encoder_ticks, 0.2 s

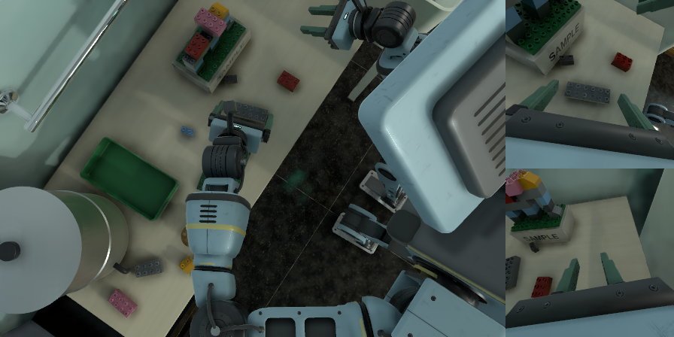R joints 40 -10 -2 129 0 -83 167, 549 -187 81, 80 15 -58, 18 -98 0, 41. L joints 115 43 -99 102 -86 36 -19, 555 80 56, 21 -65 -73, -95 -31 1, 110. Torso joints 311. Base. Camera 409 249 1014, 6 -7 -100, -83 -56 -1
2505,1935,2030,3521,2053,1102,3953,41,3354,2542,926,3212,1074,2457,1827,110,311,0,0,2048

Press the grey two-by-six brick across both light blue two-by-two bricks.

2505,1935,2030,3521,2053,1102,3953,41,3344,2525,922,3204,1047,2436,1853,110,311,0,0,2048
